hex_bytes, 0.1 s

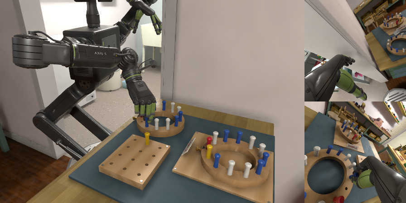R -19 380 658, 1 100 -3, 53 -3 -84, 0, tips 15 39 124, 16 60 126, 7 45 63, -10 43 56, -22 42 51. L -28 132 1052, 0 100 0, -96 0 26, 96, tips 15 12 123, 21 -106 124, 4 -106 125, -13 -107 122, -28 -104 102. Camera 441, 0 43 90, 100 0 0

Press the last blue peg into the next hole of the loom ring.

80580F7FD800800800FFF7FF7D88017FF82B802800800800800800800800800800800800800800800800000800800800800800800800800800800800800800800800
